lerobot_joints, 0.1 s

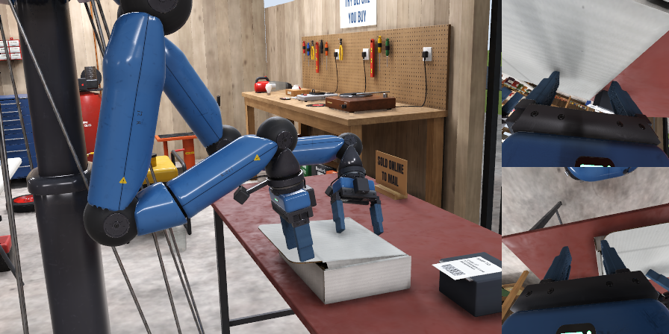R joints -5 -22 138 -1 -106 3, 315 -196 145, 17 1 -99, -3 100 0, 57. L joints -9 23 68 40 -94 -73, 536 -1 90, -15 -62 -77, 98 3 -22, 92. Torso joints 725. Base. Camera 3 -1105 527, 23 95 -22, 97 -25 -5
{"right_j1.pos": -5.3, "right_j2.pos": -22.3, "right_j3.pos": 138.2, "right_j4.pos": -0.5, "right_j5.pos": -106.3, "right_j6.pos": 3.3, "right_grip.pos": 60, "left_j1.pos": -9.1, "left_j2.pos": 23.3, "left_j3.pos": 68.2, "left_j4.pos": 39.7, "left_j5.pos": -94.2, "left_j6.pos": -72.8, "left_grip.pos": 98, "t1.pos": 724.8, "forward.pos": 0.0, "left.pos": 0.0, "turn_left.pos": 0.0}

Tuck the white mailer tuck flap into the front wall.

{"right_j1.pos": -17.3, "right_j2.pos": -18.4, "right_j3.pos": 135.1, "right_j4.pos": -1.6, "right_j5.pos": -110.8, "right_j6.pos": 14.9, "right_grip.pos": 60, "left_j1.pos": -9.4, "left_j2.pos": 22.0, "left_j3.pos": 69.9, "left_j4.pos": 38.9, "left_j5.pos": -93.0, "left_j6.pos": -74.0, "left_grip.pos": 98, "t1.pos": 724.6, "forward.pos": 0.0, "left.pos": 0.0, "turn_left.pos": 0.0}
